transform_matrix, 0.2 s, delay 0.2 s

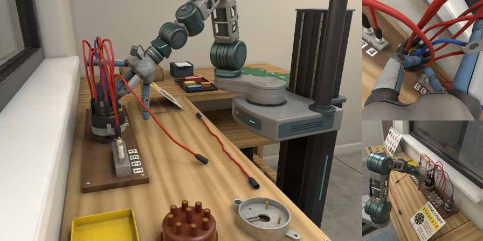R 631 13 1013, 76 2 -65, -2 -100 -5, 21, tips 0 -20 158, 126 0 136, 0 20 157, -124 0 138. Base. Camera 755 963 1283, -32 -88 -36, -94 34 -2
matrix: 0.653 -0.018 0.757 0.631 -0.050 -0.999 0.020 0.013 0.755 -0.051 -0.653 1.013; gripper: 0.021; thumb: 0.000 -0.020 0.158; index: 0.126 0.000 0.136; middle: 0.000 0.020 0.157; ring: -0.124 0.000 0.138
base: 0.000 0.000 0.000

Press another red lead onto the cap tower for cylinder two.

matrix: 0.653 -0.018 0.757 0.622 -0.051 -0.998 0.020 0.013 0.756 -0.052 -0.653 1.018; thumb: 0.000 -0.021 0.158; index: 0.124 0.000 0.139
